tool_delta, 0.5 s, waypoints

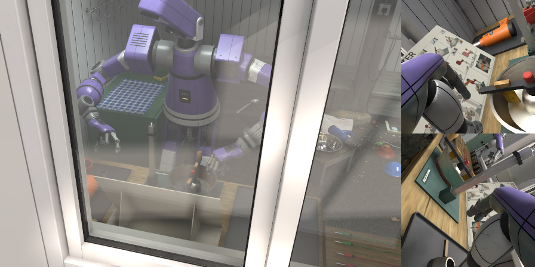R -350 972 1449, 7 87 -49, 89 -28 -36, 96, tips 15 -9 124, 24 103 125, 6 103 125, -10 40 66. L 98 914 1240, -25 97 -7, 92 26 29, 23, tips 15 -20 124, 15 -73 125, 7 -44 74, -10 -40 66. Base. Camera 1087, 2 51 86, 100 -5 0

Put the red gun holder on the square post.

R469437509489510433500t500500500i500500500m500500500r500500500 L500500500500500500501t500500500i500499500m500500500r500500500 B500500500
